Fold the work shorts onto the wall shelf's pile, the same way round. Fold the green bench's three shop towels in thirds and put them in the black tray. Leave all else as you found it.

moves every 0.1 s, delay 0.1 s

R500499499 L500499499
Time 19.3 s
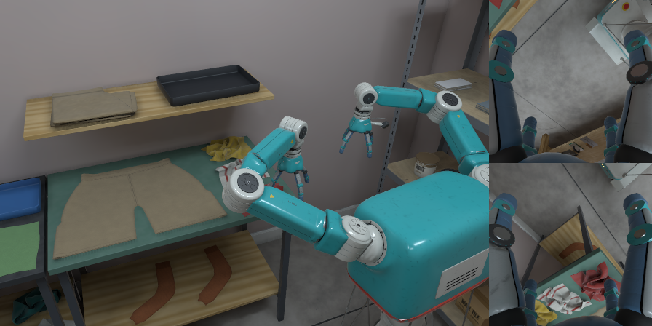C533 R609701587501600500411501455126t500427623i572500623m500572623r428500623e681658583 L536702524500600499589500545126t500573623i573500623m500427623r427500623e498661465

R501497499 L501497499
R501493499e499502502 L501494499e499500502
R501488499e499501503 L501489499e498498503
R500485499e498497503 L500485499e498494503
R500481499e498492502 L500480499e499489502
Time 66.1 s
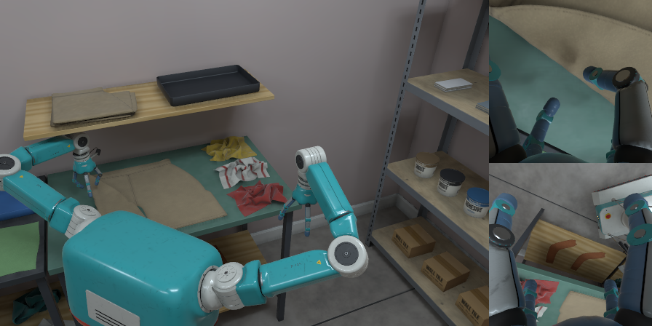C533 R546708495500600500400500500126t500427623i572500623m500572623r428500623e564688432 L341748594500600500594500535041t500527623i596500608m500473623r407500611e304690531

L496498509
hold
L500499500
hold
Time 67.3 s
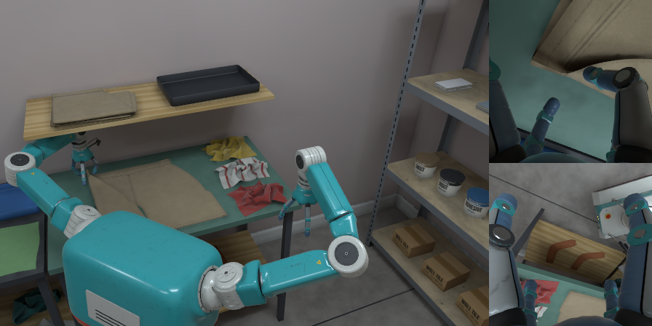C533 R546708495500600500400500500126t500427623i572500623m500572623r428500623e564688432 L333748614500600500598500518041t500527623i596500608m500473623r407500611e309696545

L497499505500502500500
L499498500
hold
L500500499
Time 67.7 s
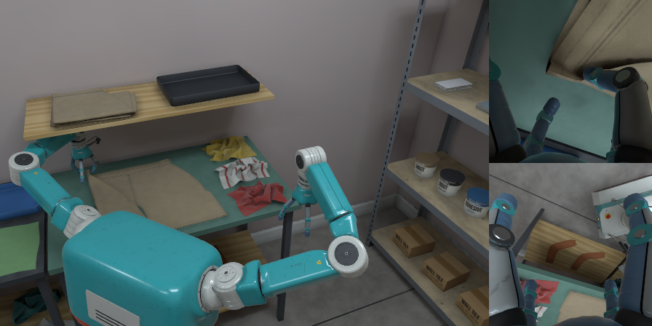C533 R546708495500600500400500500126t500427623i572500623m500572623r428500623e564688432 L332748617500600500599500514041t500527623i596500608m500473623r407500611e311698548

L499505500
L498510501
L498513502
L498513502
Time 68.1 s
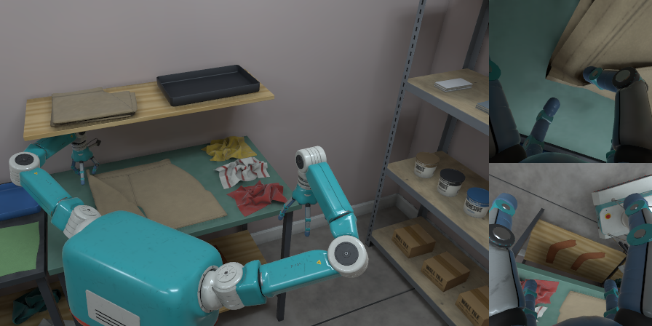C533 R546708495500600500400500500126t500427623i572500623m500572623r428500623e564688432 L331751618500600500599500514041t500527623i596500608m500473623r407500611e311698549

L498513502
L498512502
L499507501
hold
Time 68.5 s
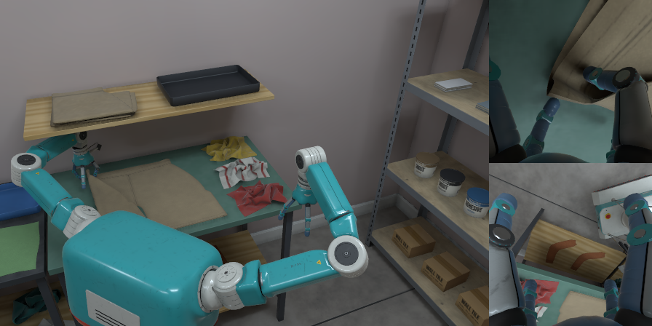C533 R546708495500600500400500500126t500427623i572500623m500572623r428500623e564688432 L331757619500600500599500514041t500527623i596500608m500473623r407500611e311699549

L500499499
hold
Lt500497500m500503500
Lt500496498m500506498r498500498
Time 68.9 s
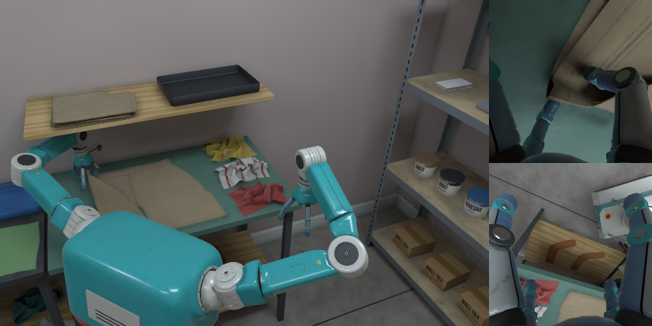C533 R546708495500600500400500500126t500427623i572500623m500572623r428500623e564688432 L331758619500600500599500514041t500527623i596500608m500473623r407500611e311700550

Lt500498500m500502500r497500497
Lt500495499i499500501m500507498r498500498
Lt500499501i499500500m500501501r497500497
Lt500499500m500503500
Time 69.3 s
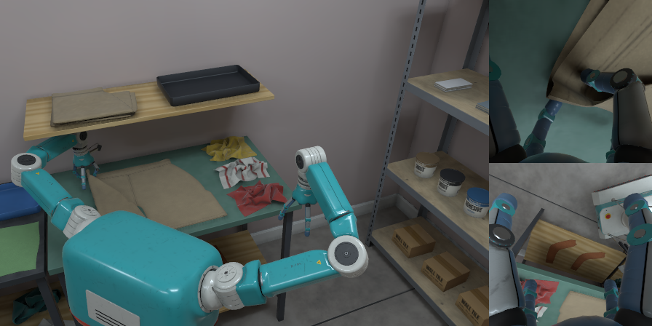C533 R546708495500600500400500500126t500427623i572500623m500572623r428500623e564688432 L331758619500600500599500514031t500522622i596500609m500478622r407500612e311700550

Lt500494497i498500502m500510496r498500499
Lt500497499i502500498m500503499r496500497
Lt500493498i501500499m500508497r499500499
Lt500504502i503500497m500496502r497500497
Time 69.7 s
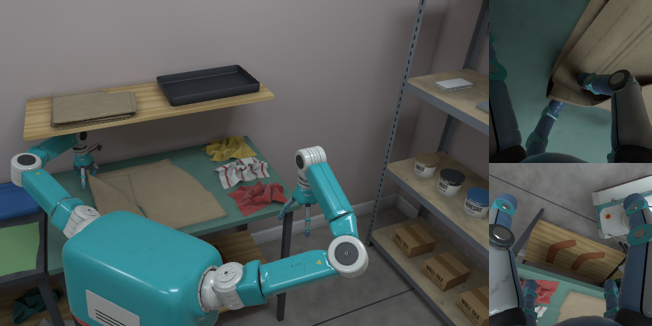C533 R546708495500600500400500500126t500427623i572500623m500572623r428500623e564688432 L331758619500600500599500514021t500518621i593500611m500484620r406500610e311700549

Lt500498500i502500498m500504499r499500499
Lt500502502i504500497m500496503r497500497
Lt500496499i503500498m500504499r498500498
Lt500491496i499500500m500512494r501500500
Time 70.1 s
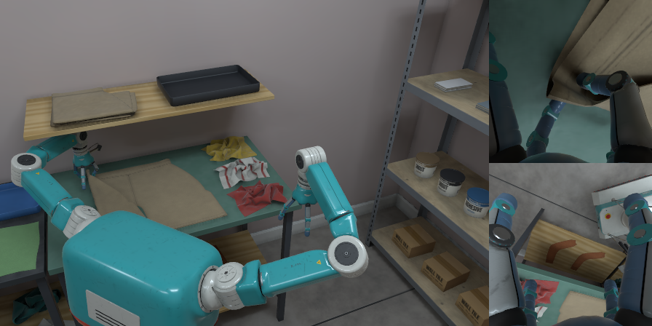C533 R546708495500600500400500500126t500427623i572500623m500572623r428500623e564688432 L331758619500600500599500514021t500518622i594500611m500484622r407500611e311700549

Lt500499500i501500499m500501500r497500497
Lt500497499i500500499m500505498r498500498
Lt500504503i504500496m500494504r495500495
Lt500497499i502500498m500504499r497500497
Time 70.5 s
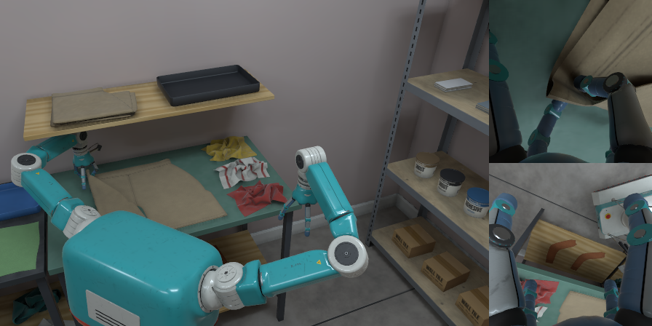C533 R546708495500600500400500500126t500427623i572500623m500572623r428500623e564688432 L331758619500600500599500514011t500514621i592500612m500489620r409500613e311700549

Lt500502501i504500496m500496502r495500496
Lt500496498i503500498m500505498r497500497
Lt500502501i505500496m500498501r496500496
Lt500495498i502500498m500507497r499500499
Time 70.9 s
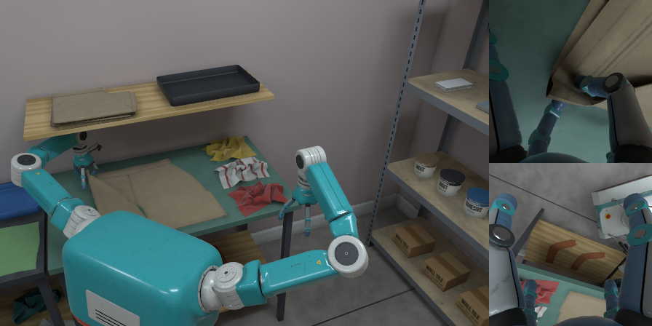C533 R546708495500600500400500500126t500427623i572500623m500572623r428500623e564688432 L331758619500600500599500514010t500513621i593500612m500490620r407500611e311700549

Lt500491496i498500502m500513493r501500501
Lt500488494i494500505m500516490r503500503
Lt500503503i503500497m500493504r495500496
Lt500501501i503500497m500499501r496500496
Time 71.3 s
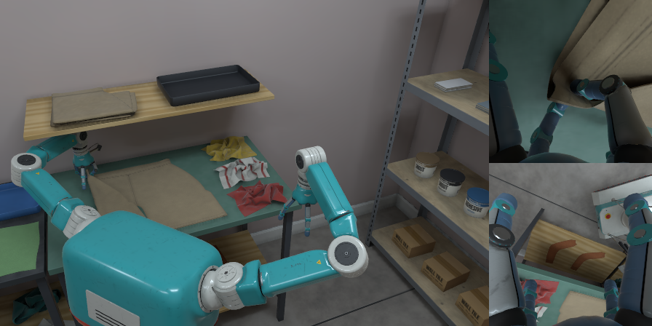C533 R546708495500600500400500500126t500427623i572500623m500572623r428500623e564688432 L331758619500600500599500514002t500509620i591500613m500494618r409500613e311700549

Lt500495498i501500499m500508496r498500498
Lt500489494i498500502m500516490r505500504
Lt500490494i496500503m500515491
Li496500503r505500504
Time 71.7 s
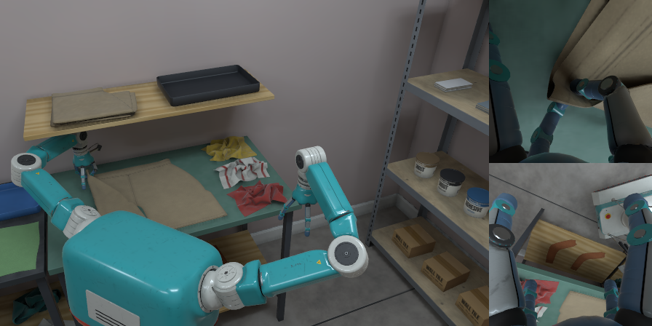C533 R546708495500600500400500500126t500427623i572500623m500572623r428500623e564688432 L331758619500600500599500514000t500508620i589500614m500495619r409500613e311700549

Li496500503r505500504
Lt500490495i496500502m500514491r506500504
Li498500502
Lr503500502
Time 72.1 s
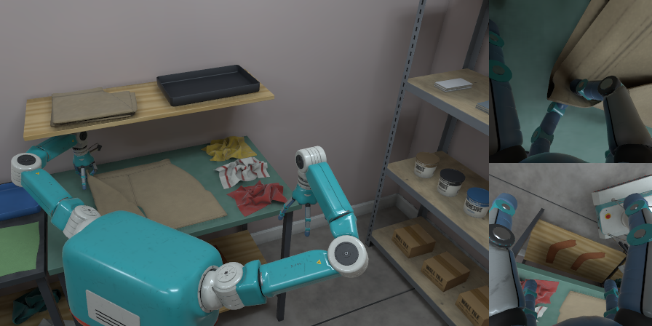C533 R546708495500600500400500500126t500427623i572500623m500572623r428500623e564688432 L331758619500600500599500514000t500508620i585500617m500495619r414500617e311700549

Lt500490494i496500502m500515490r503500502
Li496500502
hold
Li496500502r500500499
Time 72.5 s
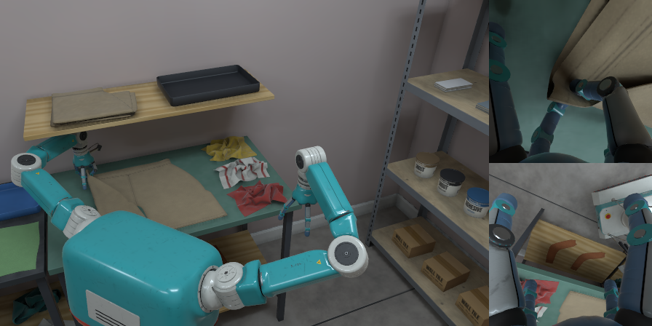C533 R546708495500600500400500500126t500427623i572500623m500572623r428500623e564688432 L331758619500600500599500514000t500508621i581500619m500495620r418500619e311700549

Li496500502r499500499
Lr500500499
Li497500501r504500502
hold
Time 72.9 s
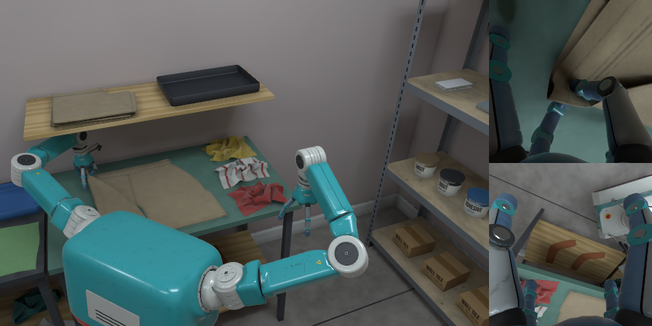C533 R546708495500600500400500500126t500427623i572500623m500572623r428500623e564688432 L331758619500600500599500514000t500508621i577500621m500495620r419500619e311700549

L502495500i498500501r505500503
L505491501r504500502
L508486502
L512483503r501500500
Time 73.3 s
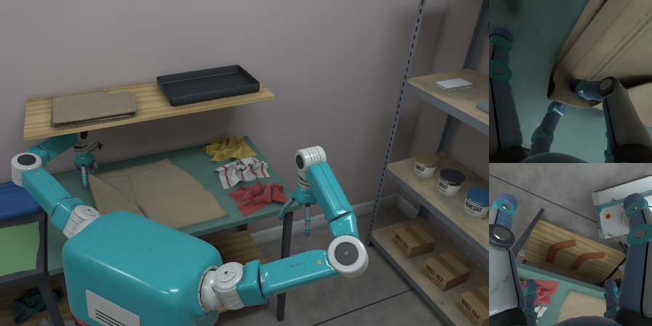C533 R546708495500600500400500500126t500427623i572500623m500572623r428500623e564688432 L333754619500600500599500514000t500508621i576500622m500495620r424500622e312700550

L517481505r501500500
L522481507
L526483509
L530487510e516501516
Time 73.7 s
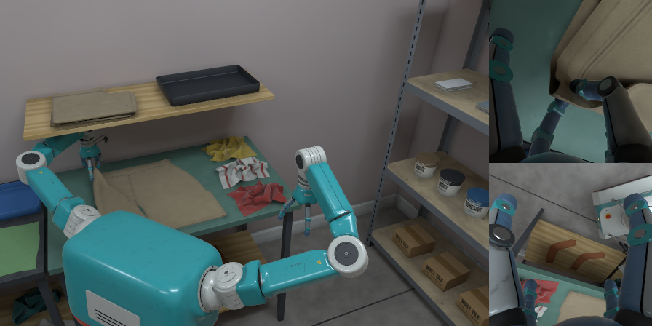C533 R546708495500600500400500500126t500427623i572500623m500572623r428500623e564688432 L342747622500600500599500514000t500508621i575500622m500495619r425500622e316701556

L532490511501499499500
L533492511501499497500
L532495511501498496500
L531497512501498496500
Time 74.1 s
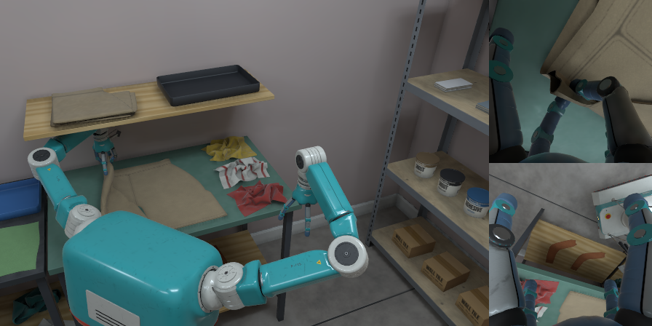C533 R546708495500600500400500500126t500427623i572500623m500572623r428500623e564688432 L356744627504600501599496516000t500508621i575500622m500495619r425500622e324702563

L532498512501498495500
L533498512501498494500
L532498512501497495500
L532499512502498495500
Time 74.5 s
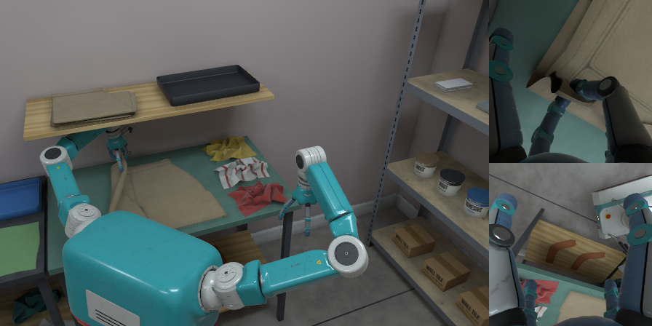C533 R546708495500600500400500500126t500427623i572500623m500572623r428500623e564688432 L371744633511599502597489519000t500508621i575500622m500495619r425500622e332704569

L532500512502499494500
L532501513502499494500
L531502514501499494500
L531504514502500493500
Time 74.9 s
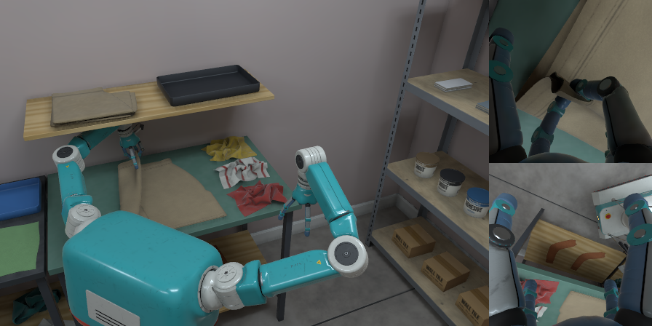C533 R546708495500600500400500500126t500427623i572500623m500572623r428500623e564688432 L385745639520598504596480521000t500508621i575500622m500495619r425500622e341706574

L530504513502500493500
L528504512502500494500
L524502511502500495500
L520502509501500496500
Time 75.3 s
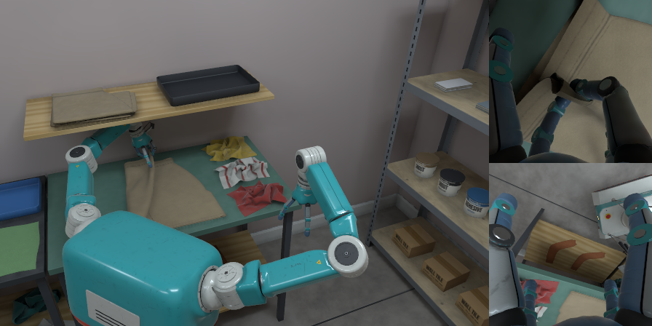C533 R546708495500600500400500500126t500427623i572500623m500572623r428500623e564688432 L396748644527596506594472520000t500508621i575500622m500495619r425500622e349708577

L515501507501500497500
L510500504501500498500
L505499502
hold
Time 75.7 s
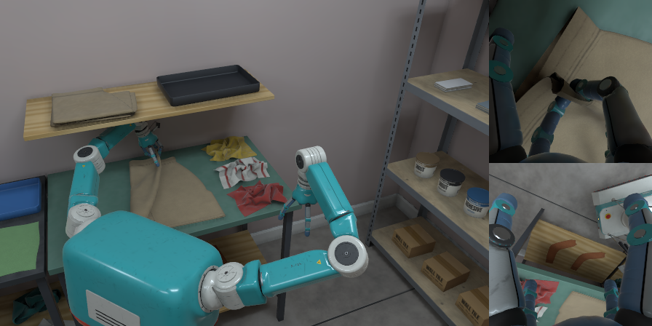C533 R546708495500600500400500500126t500427623i572500623m500572623r428500623e564688432 L402748647531595507593468519000t500508621i575500622m500495619r425500622e355710578

hold
hold
hold
L500496500500500498500
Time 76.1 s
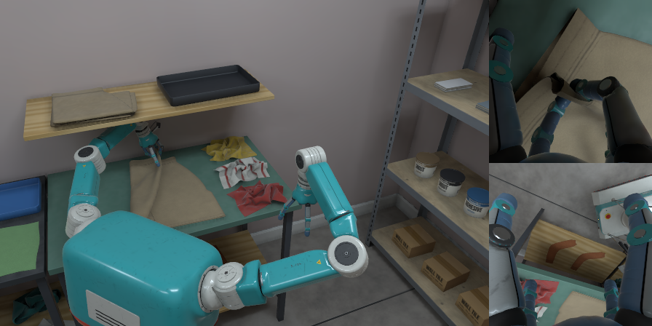C533 R546708495500600500400500500126t500427623i572500623m500572623r428500623e564688432 L403749647531595508593468519000t500508621i575500622m500495619r425500622e356710579

L501493501501500496500
L502490502502500494500
L502487502502500492500
L503486502502500491500
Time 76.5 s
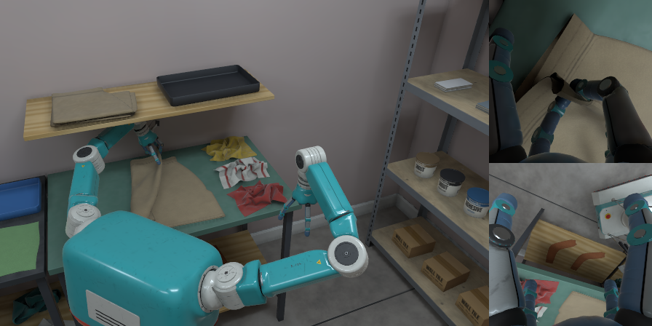C533 R546708495500600500400500500126t500427623i572500623m500572623r428500623e564688432 L404746648538592509590461519000t500508621i575500622m500495619r425500622e355710578

L503486503502500491500
L503485503502500492500
L502485503502499492500
L503485502502500492500
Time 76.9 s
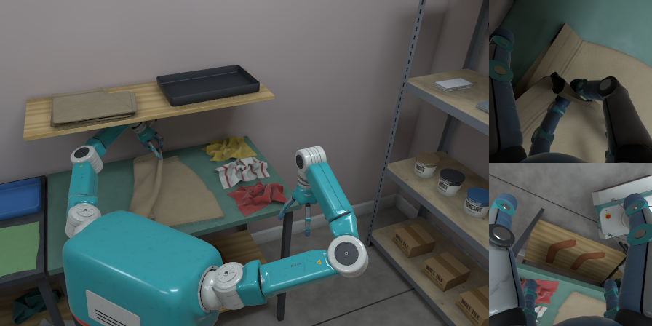C533 R546708495500600500400500500126t500427623i572500623m500572623r428500623e564688432 L406739650550586512584448518000t500508621i575500622m500495619r425500622e352709578

L503487502502500492500
L503489502502500493500
L501492502501500495500t500489493
hold
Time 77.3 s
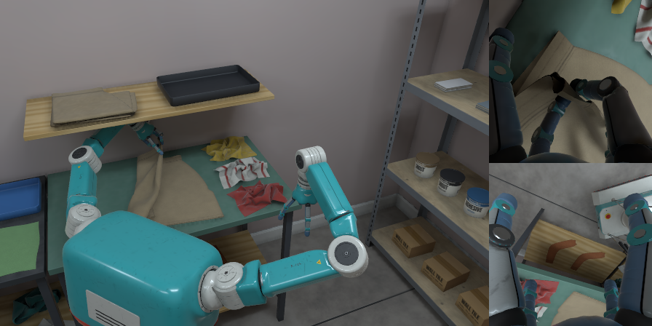C533 R546708495500600500400500500126t500427623i572500623m500572623r428500623e564688432 L407735651558580514579441516000t500508621i575500622m500495619r425500622e351710578

L500497499
hold
hold
hold
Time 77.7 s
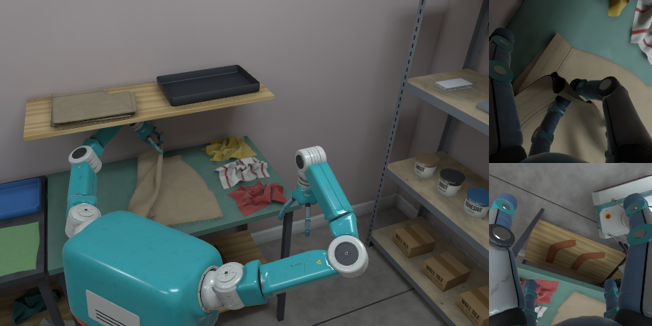C533 R546708495500600500400500500126t500427623i572500623m500572623r428500623e564688432 L407735651559580514578440516000t500508621i575500622m500495619r425500622e351710578

hold
hold
L497497499501498499500
L495496498501496498500
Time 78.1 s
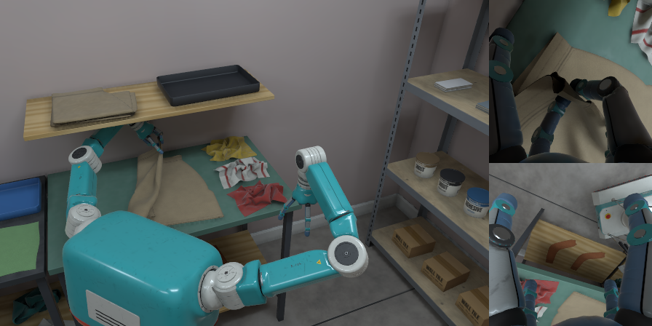C533 R546709495500600500400500500126t500427623i572500623m500572623r428500623e564688432 L407735651559579515578439517000t500508621i575500622m500495619r425500622e350710577

L491495496501494497500
L489494494502492497500
L487493494502491497500
L486492493502490496500
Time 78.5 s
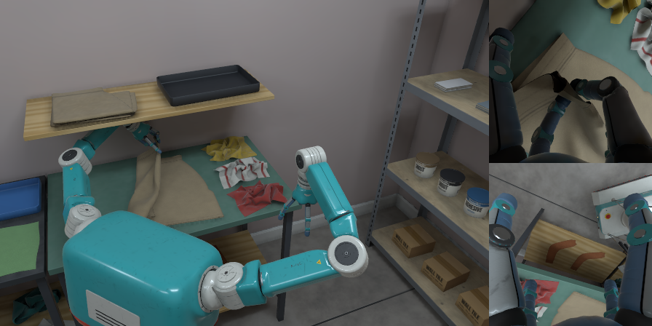C533 R546708495500600500400500500126t500427623i572500623m500572623r428500623e564688432 L402733649560577523573436524000t500508621i575500622m500495619r425500622e340710574

L486492493502490495500
L485492493502490495500
L485492493502490496500
L486492493502490496500
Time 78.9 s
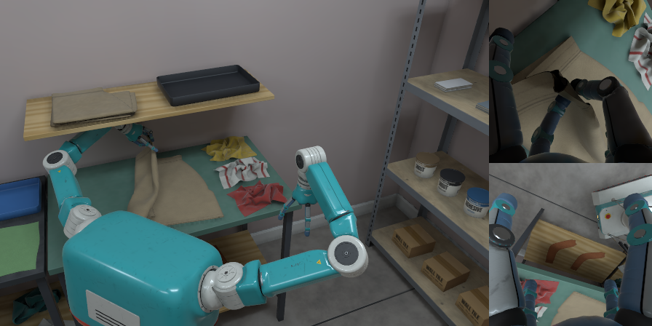C533 R546708495500600500400500500126t500427623i572500623m500572623r428500623e564688432 L397730647560572534565431532000t500508621i575500622m500495619r425500622e331709569

L486493493501489496500
L486493494501489496500
L486492494502490496500
L486492493502490496500
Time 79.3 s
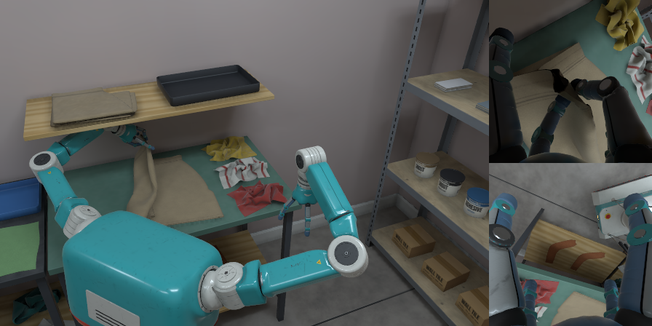C533 R546708495500600500400500500126t500427623i572500623m500572623r428500623e564688432 L391728645558568545555426540000t500508621i575500622m500495619r425500622e322706562

L486493493502490496500
L488494494502491496500
L491495496501494497500
L494496497501496498500
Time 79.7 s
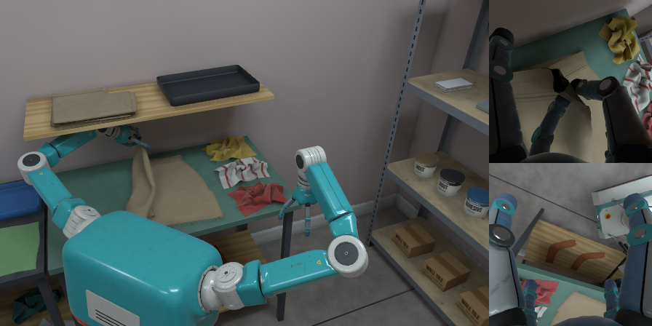C533 R546708495500600500400500500126t500427623i572500623m500572623r428500623e564688432 L385725642555563555544422545000t500508621i575500622m500495619r425500622e315702555

hold
L498498499
hold
hold
hold
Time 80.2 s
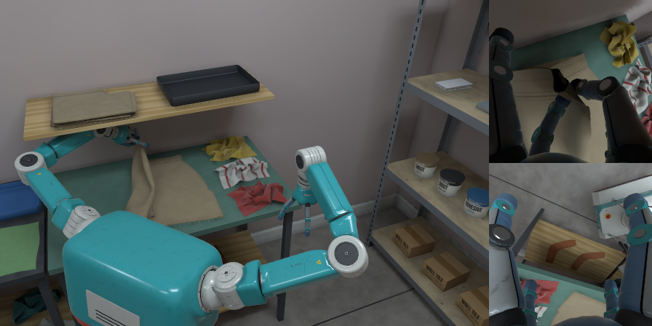C533 R546708495500600500400500500126t500427623i572500623m500572623r428500623e564688432 L384725642554562557543422545000t500508621i575500622m500495619r425500622e314701553

hold
L502498500 B500500501
R499499500 L503498500 B500500503
R499499502500499500500 L503498501 B500500506
R498498504 L503498501 B500500510
R497498505500499500500 L504498500500501500500 B499500513
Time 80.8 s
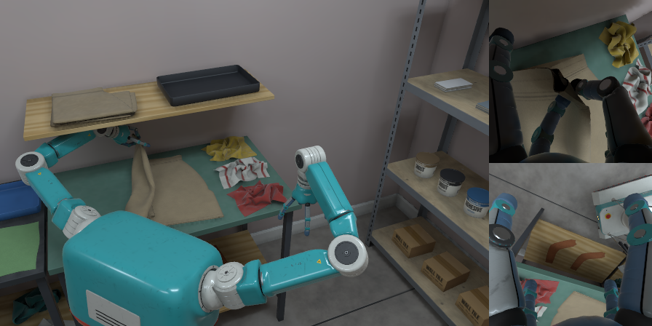C533 R546709496500600500400500499126t500427623i572500623m500572623r428500623e564688433 L385725642554562557543422545000t500508621i575500622m500495619r425500622e314702554

R496498505500499500500 L507498501 B499501515
R497499504500499500500 L512498503500502500500 B499501516
R498499504500499500500 L516499504500503500500 B499502518
R497499503 L518498504500503500500e511502512 B499503519
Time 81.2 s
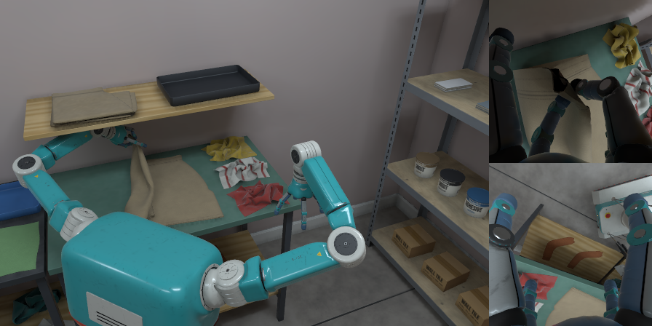C533 R543709504500600500400500493126t500427623i572500623m500572623r428500623e565688443 L381725641553562558542422546000t500508621i575500622m500495619r425500622e312704551

R496498502501499500500 L519498505501503500500 B499503520
R497499502 L522498506501503500500 B499504521
R497499502500499500500 L523499506500504500500 B499505523
R497499502 L525498507500504500500 B499506524
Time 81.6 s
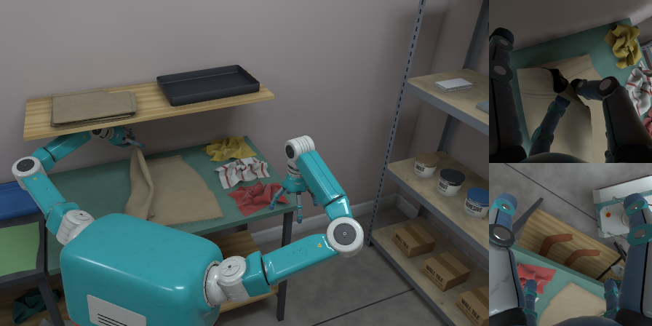C533 R539708511500600500401500486126t500427623i572500623m500572623r428500623e565687453 L379725641552562559541422546000t500508621i575500622m500495619r425500622e313705550

R497498502 L525498507500504500500 B499507524
R497498501 L527498507500504500500 B499508524
R497499501 L528499507500504500500 B498509525
R497499500 L528498508500504500500 B498510524
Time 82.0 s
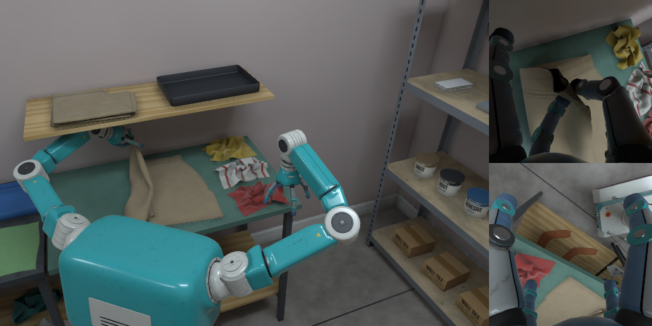C533 R534708519500600500402500479126t500427623i572500623m500572623r428500623e565687461 L378725641552562559541422547000t500508621i575500622m500495619r425500622e314707549

R497498499 L528498507500505500500 B498511525
R497498500 L526498507501505499500 B498512524
L527499507501504499500 B498513523
R498499498 L526497507500504500500 B498514522
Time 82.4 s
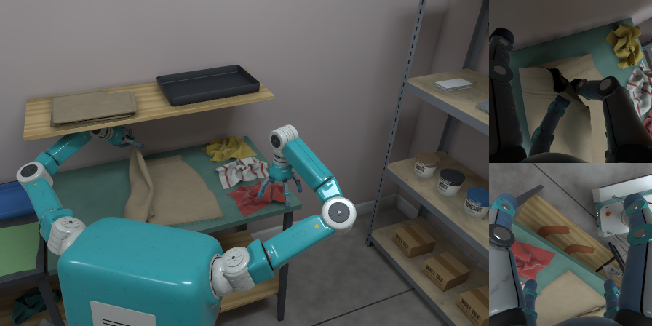C533 R529708526500600500404500473126t500427623i572500623m500572623r428500623e565687471 L378725641552562558541422547000t500508621i575500622m500495619r425500622e316709548

R499499497 L527498507500504500500 B498515520
L525498506500504500500 B498516519
R500498497500501500500 L523498505500504500500 B498517516
R500498496 L522498505501504500500 B498517514
